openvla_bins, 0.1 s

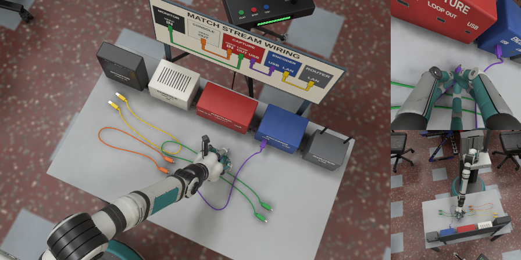R 90 92 1412, 49 -25 83, 51 86 -4, 8, tips 0 -12 144, 10 -3 142, 7 9 143, -5 12 144, -12 -6 144. Base. Camera 1403, 0 -30 -95

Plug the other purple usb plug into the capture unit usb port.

127 128 127 128 128 128 0 128 128 128 128 128 128 128 128 128 128 128 128 128 128 128 128 128 128
